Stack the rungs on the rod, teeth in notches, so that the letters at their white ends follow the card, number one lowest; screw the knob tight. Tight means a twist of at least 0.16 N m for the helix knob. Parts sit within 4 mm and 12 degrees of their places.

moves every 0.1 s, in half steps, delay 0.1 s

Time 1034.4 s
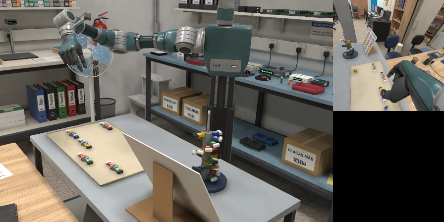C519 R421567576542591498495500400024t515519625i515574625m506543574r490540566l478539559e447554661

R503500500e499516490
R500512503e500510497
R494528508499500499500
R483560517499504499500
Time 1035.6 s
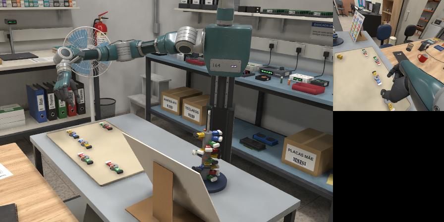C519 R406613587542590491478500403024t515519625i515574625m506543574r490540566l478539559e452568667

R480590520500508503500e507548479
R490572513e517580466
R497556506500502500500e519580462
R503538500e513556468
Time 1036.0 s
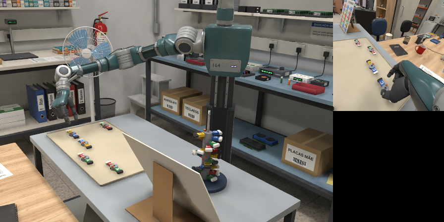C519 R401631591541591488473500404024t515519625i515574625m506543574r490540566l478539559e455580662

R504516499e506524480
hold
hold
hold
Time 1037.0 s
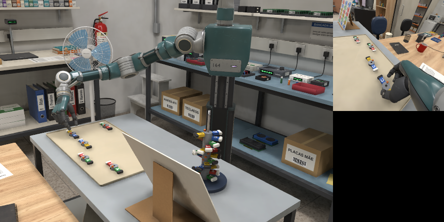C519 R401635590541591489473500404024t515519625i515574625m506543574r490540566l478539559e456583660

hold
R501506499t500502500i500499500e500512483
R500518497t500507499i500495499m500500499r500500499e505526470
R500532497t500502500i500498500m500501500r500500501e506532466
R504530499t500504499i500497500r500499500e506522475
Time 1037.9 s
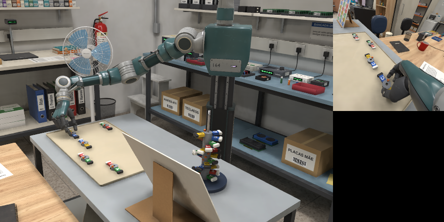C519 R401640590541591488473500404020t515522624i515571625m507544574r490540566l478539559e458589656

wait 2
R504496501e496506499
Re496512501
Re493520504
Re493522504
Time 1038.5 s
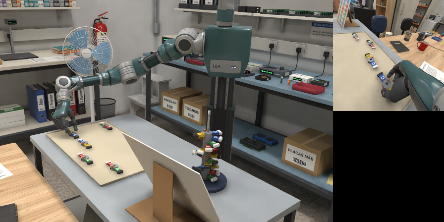C519 R401640590541591488473500404021t515522624i515572625m507543574r490540566l478539559e458591657

Re493524504
Re493524504
Re493522501
R501498501e493516499
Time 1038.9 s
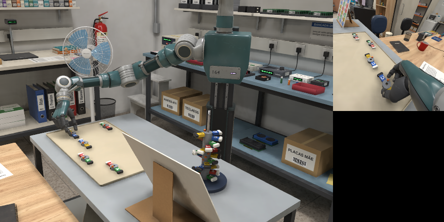C519 R401640590541591488473500404021t515522624i515572625m507543574r490540566l478539559e457596659

Re494508497
hold
hold
hold
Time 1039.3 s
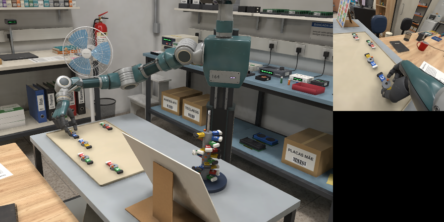C519 R401640590541591489473500404021t515522624i515572625m507543574r490540566l478539559e456597660

hold
R504506501500498500500
R504512501
R503514500
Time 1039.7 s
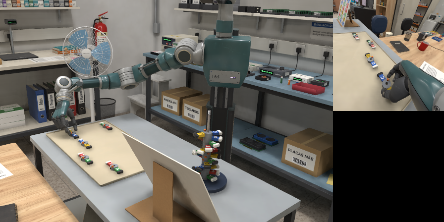C519 R401641590541591489474500404021t515522624i515572625m507543574r490540566l478539559e456598659

R503510500t500502500i500498500
Rt500505500i500496500
R504500501
Rt500504500i500496500
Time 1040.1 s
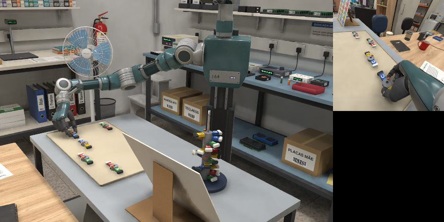C519 R401643590541591489474500404015t515526624i515569625m507543574r490540566l478539559e457598659

Rt500504500i500496500
Rt499500500i500499500
Rt500505499i501495499m500500499r500500499
Rt500509497i501491497m500500497r500500497l501500497
Rt500512497i501488497
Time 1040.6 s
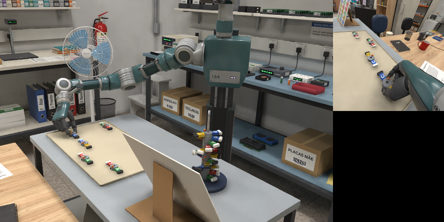C519 R401643590541591489474500404013t515527624i516567625m507543573r490540565l479539558e457598659

R503488500t501511497m500500497r500500497
R504474501499500501500t501512497m500500497r500500497l501501498
R509444497t501510498i501491498m500500497r500500497l501501498e490466521
R521420490500502500500t501506499i501494499m500500497r500500497l500500498e488448537
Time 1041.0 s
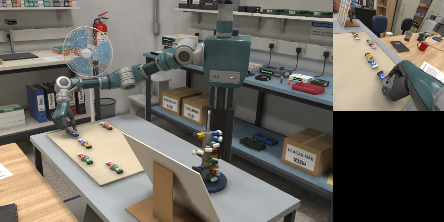C519 R401638590541591488474500404012t515528624i515566625m507544569r490540561l479540555e456596661

R550412471500506500500t500504499i501496499m500500497r500500497l500500498e498458544
R578422451500510500500i501495499m500500497r500501498e514490540
R597434436500518500500t500506499i500494499m500501498l500501499e518506533
R603442427500524500500t501508498i501493498m500501498r500501499l500501499e515508524
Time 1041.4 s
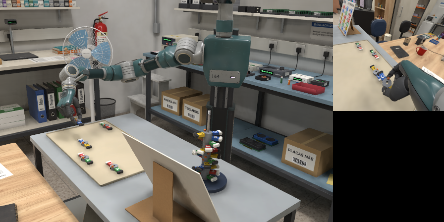C519 R414623581539591486467500406013t515527624i515567625m507544565r490541559l479540553e458591669

R605446422500530500500t501509498i501491498m500501498r500501498l500501499e510502518
R605446422500534500500t501510497i502490497l500501499e501494510
R607444423499538499500t501511497i501489497l500501499e492482500
R607444423499540499500t501512497i501488497m500500499r499501499e477458491
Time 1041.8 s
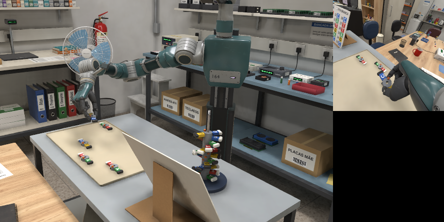C519 R435612565535591478447500415013t515528624i515566625m507545564r490542557l478542552e458590672

R607444423499542499500e459418478
R608444425499542499500r500501499e447384460
R612446426499540499500r500501499e446378427
R617446428499538499500e450386395
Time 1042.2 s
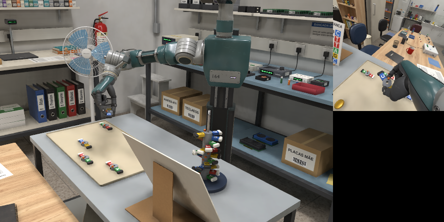C519 R456602550527591469426500433013t515528624i515566625m507545563r490543556l478542551e449570663

R617444428499540499500e460382368
R618446432499540499500e479370344
R618444435499540499500e506358329
R622444439499540499500
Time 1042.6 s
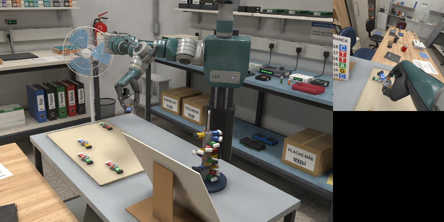C519 R478592536518591463411500455013t515528624i515566625m507545563r490543556l478542551e444544633

R624442440499540499500
R626444443499540499500e587394331
R625446445500536497500e603410348
R626448446501530499500e613428367
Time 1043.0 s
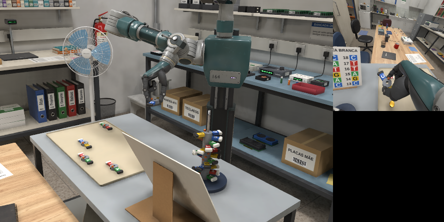C519 R501581524508591458402500481013t515528624i515566625m507545563r490543556l478542551e460521599

R628456445501524499500e617450382
R628468445500518500500e620466397
R622480445500512500500e615482412
R609492449500506500500e603494427
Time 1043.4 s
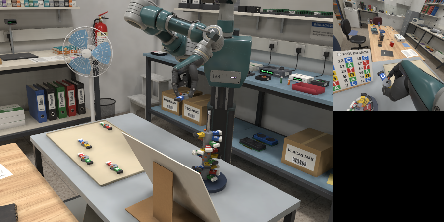C519 R526574512502591458400500495013t515528624i515566625m507545563r490543556l478542551e484513577

R581498460
R553500474
R524500488
Rt500507498i502492498
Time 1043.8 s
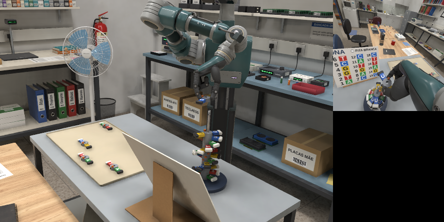C519 R538574506501591459400500496013t515528624i515566625m507545563r490543556l478542551e495513570

Rt500504499i501495499
Rm500500502r500499501l501499501
Rr500499502
hold
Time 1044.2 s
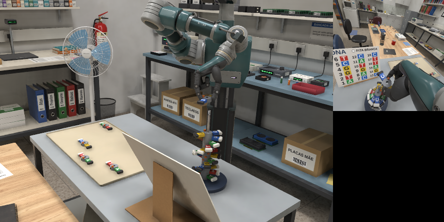C519 R538574506502591458400500496014t515527624i515567625m507545564r490542557l479541552e495514570

hold
R503500503
R503502503m500499501r500500501l500500501
hold
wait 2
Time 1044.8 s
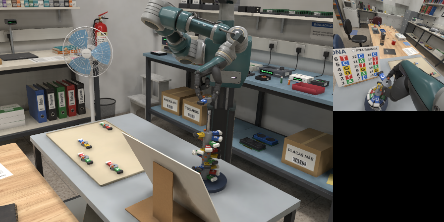C519 R538575506502591458400500496013t515527624i515567625m507544565r490542559l478541553e495514570

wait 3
R506502494
R509506489
R510510482
R510514479
R510516482
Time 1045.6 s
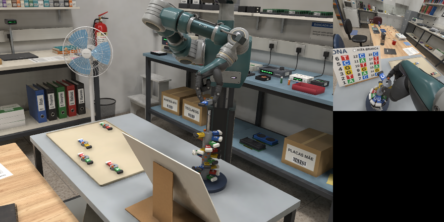C519 R539576503502591458400500496013t515527624i515567625m507544565r490542559l478541553e497515567

R509516489
R506512494
R503508500
R501506501
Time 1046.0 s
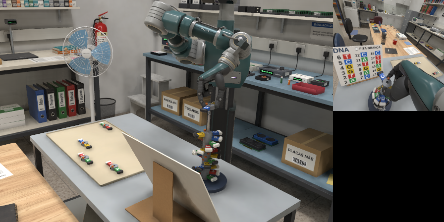C519 R540579500502591458400500496013t515527624i515567625m507544565r490542559l478541553e498517566

R503506503
R501506501
R503504503
R503502503
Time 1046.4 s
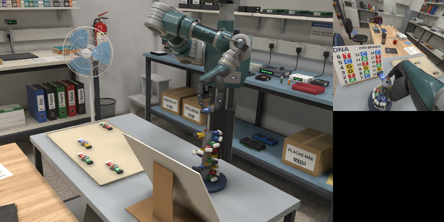C519 R540581500502591458400500496013t515527624i515567625m507544565r490542559l478541553e498518566

hold
hold
R503524500
R503542500e506518489
R503538503
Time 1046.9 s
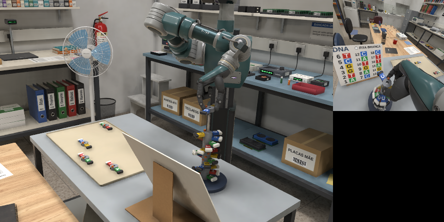C519 R540584501502591458400500496013t515527624i515567625m507544565r490542559l478541553e498520564

R503512503
R503500503
hold
hold
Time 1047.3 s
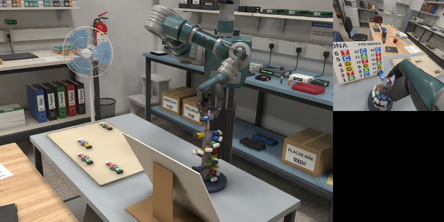C519 R540587501502591458400500496013t515527624i515567625m507544565r490542559l478541553e499520564

R503516500500504500500
R504534501
R504548501500504500500
R504548501499504501500
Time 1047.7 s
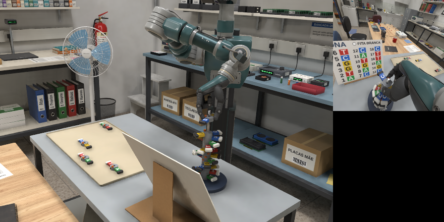C519 R540591501501591458400500498013t515527624i515567625m507544565r490542559l478541553e499523562

R503536503
R501522501
R501512501
R501510501t501504500i500496499
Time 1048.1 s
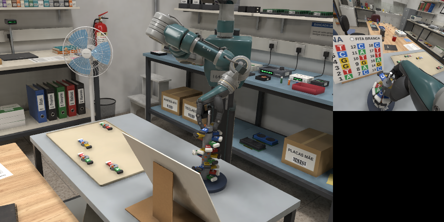C519 R540598501500591458400499499013t515527624i515567625m507544565r490542559l478541553e500527561

Rt500501500i500499500
Rt500499500i500501500
Ri500501500
Rt500498500i500502500
Rt500498500i500503500
Rt500496500i500505500m500500501r500500501l500500501
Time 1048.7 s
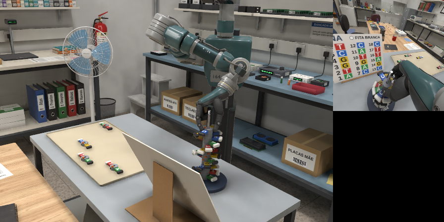C519 R540599501500591458400500499017t515525624i515569625m507544566r490542559l478541553e500527560

Rt500496500m500500505r500500502l500498503
Rm500500506
Rt500498500m499500506r500500502l501499503
Rr500500502l501499502
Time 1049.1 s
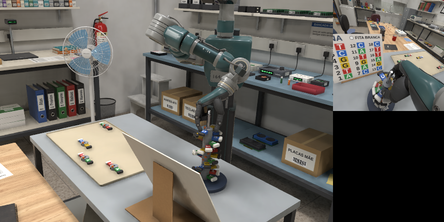C519 R540599501500591458400500499023t514521624i515573625m507544571r490542561l478539556e500527560

Rr500500502l500500502
Rm500500501r500500502l500500502
Rm500500501r500500502
hold
Rr500499501
Rr500499501
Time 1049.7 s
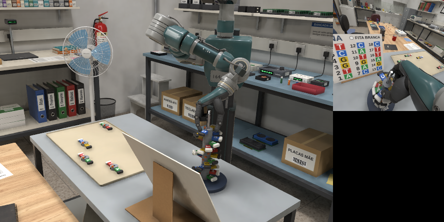C519 R540599501500591458400500499023t514520624i515574625m506543574r490541565l478539559e500527560

Re489526494
Rr500499501e479548490
Re476556490
hold
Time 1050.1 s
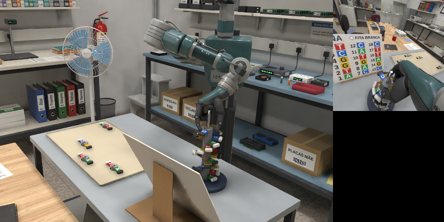C519 R540599500500591458400500499023t514520624i515574625m506543574r490540566l479539559e497534559

hold
R504498501500500500500
hold
hold
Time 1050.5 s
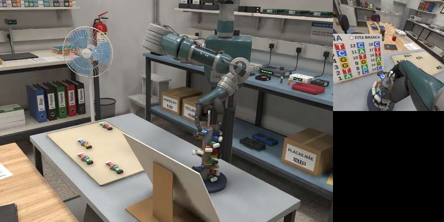C519 R540599500500591458400500499023t514520624i515574625m506543574r490540566l479539559e496535559

R501484510
R501468524
R497454551
R485456576e469450534
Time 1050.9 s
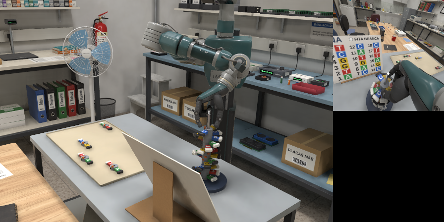C519 R539594505500591458400500499023t514520624i515574625m506543574r490540566l479539559e494532561

R447474577500498500500e440454550
R406498567500496500500e406476567
R369522550500490500500e377510584
R355532541501482501500
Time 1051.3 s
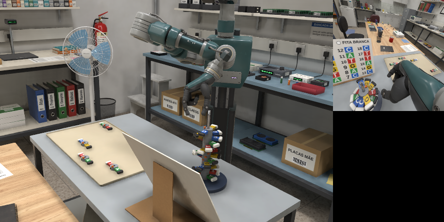C519 R523592518502590457400500496023t514520624i515574625m506543574r490540566l479539559e477527574

R351536540501472501500
R355534544501464501500
R361534552500458503500
R368534560499456501500
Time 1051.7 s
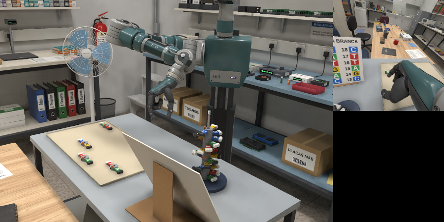C519 R494599527512591460404500473023t514520624i515574625m506543574r490540566l479539559e451537604

R378536569499454501500
R386534578500454503500
R397534589501456501500
R406534601501456501500
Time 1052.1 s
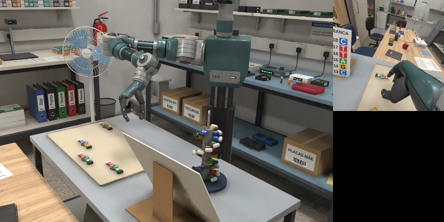C519 R472606542524591466417500444023t514520624i515574625m506543574r490540566l479539559e444557647

R417536612500456500500
R424536622499454501500e576554672
R435534625499456501500e575498642
R445528621500460503500e565458610
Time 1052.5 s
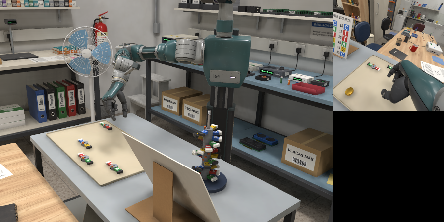C519 R456613565533590473438500422023t514520624i515574625m506543574r490540566l479539559e457568681

R452526617501462501500
R452528625501462501500
R452532637500462500500e567536566
R450534644500466500500e565548554
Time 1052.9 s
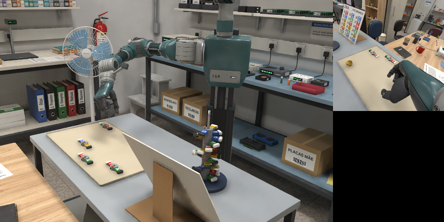C519 R446619591538591483459500409023t514520624i515574625m506543574r490540566l479539559e470565696

R449536639500470500500e552550536
R449548614501478499500
R454560579501486499500
R470562538
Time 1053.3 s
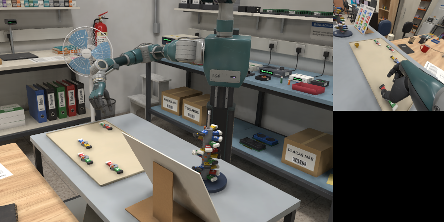C519 R436628614541591487473499404023t514520624i515574625m506543574r490540566l479539559e478574701

R487552513
R500530500
hold
hold
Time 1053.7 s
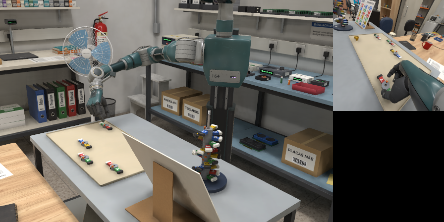C519 R434635616541591489474500404023t514520624i515574625m506543574r490540566l479539559e477576700

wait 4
R501500496
R500500494
hold
hold
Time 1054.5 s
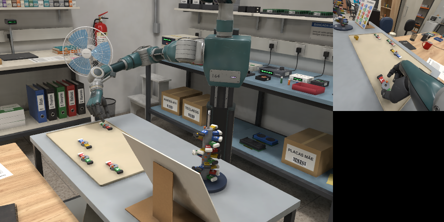C519 R434635616541591489474500404023t514520624i515574625m506543574r490540566l479539559e476576700

hold
R501508496t501501500i500498500
R500520494t501506499i501494499m500500499r500500498l500500499
R500534494t500501500i500498500m500500501r500501500l500500501
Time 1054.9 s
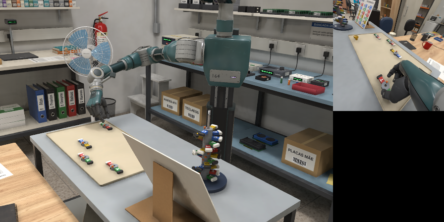C519 R433637615541591489474500404021t515522624i515572625m506543574r490540565l478539559e476576700

R501540496t500505499i500495499m500500499r500500499l501500500
R501532499t500498501i500501501m500500501r500500501l501500501
R501518499t500500501i500499501
Rt500502501i500497501
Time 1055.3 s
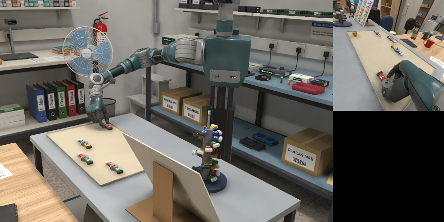C519 R433643615541591489474500404019t515523624i516571626m506543574r490540566l479539560e475578698

R503502500t500505500i499494500
Rt500506500i500494500
Rt500502499i500496499
Rt500506499i501492498m500500499r500500499l500500499
Rt500511497i501488496m500500497r500500497l500500497
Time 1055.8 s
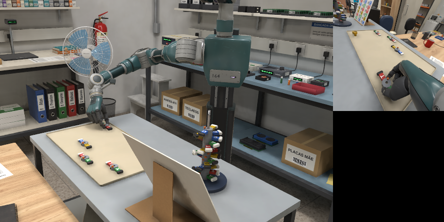C519 R433643615541591489474500404014t516526625i515566626m506543574r490540566l479539560e475579698

Rt500513497i501488496
R503498497t501514496i502488496m500500497r500500497l501500497
R503488497t500512497i502489497m500500497r500500497l501501497
R503474497t500511498i501490498m500500497r500500497
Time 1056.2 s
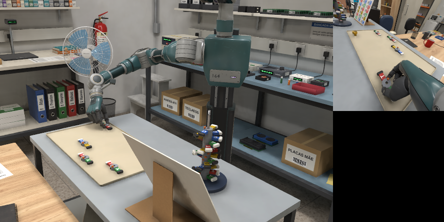C519 R433643615541591489474500404013t516527624i515565625m506543571r490540562l479539556e475578698

R510444490t500506499i501494499m500500497r500500497l500500498
R520418478m500500497r500501498l500501498
R540410447500504500500
R557420419500508500500m500501498e485474493
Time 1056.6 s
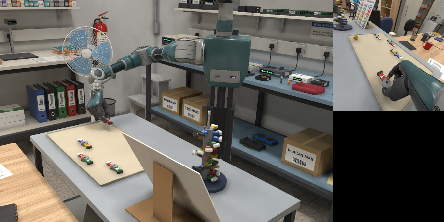C519 R436631612540591489473500404013t515526624i515566626m506543567r491541559l479540553e476572700

R565432392500510500500t501507498i501493498r499501499
R565438380500514500500t501509498i501491498m500501499l500501499
R565442375500518500500t501510497i501490497m500501498r500501498
R568442375499520499500t500506499i500494499m500500499r500501499e441464443
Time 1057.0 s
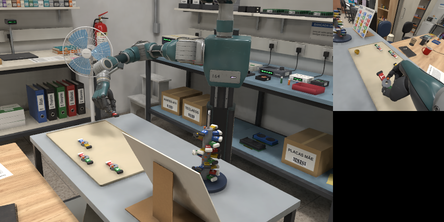C519 R448618591539591486466500406014t515526624i516565626m506545565r490542558l479541552e468565695

R569442376497522500500t501507499i501493498e438474429
R569440379497524500500t501509498i501492498e437482419
R573442383500524500500t501506499i501494499e434484405
R580442388499522499500t501508498i501493498e439494389
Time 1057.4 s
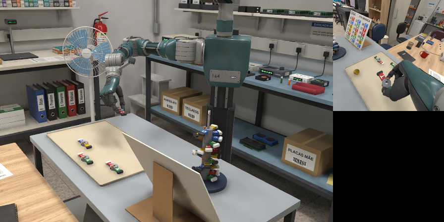C519 R461606567537591480453500412014t515526624i515565626m506545564r490542557l479542552e455560679

R585440392499522499500t501509498i501491498
R589440399499524499500t501510498i501490497
R594442405499524499500t501511497i502489497m500500499r500501499l500500499
R601442412499522499500t501512497i502487496
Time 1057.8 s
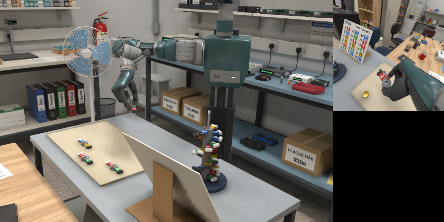C519 R478595546534591475440500420013t515527624i515565625m506545564r490542557l479542552e444557651

R605440416500522500500t501513497
R611440422500522500500
R617440425500522500500e527454325
R620444428499518499500e548446335
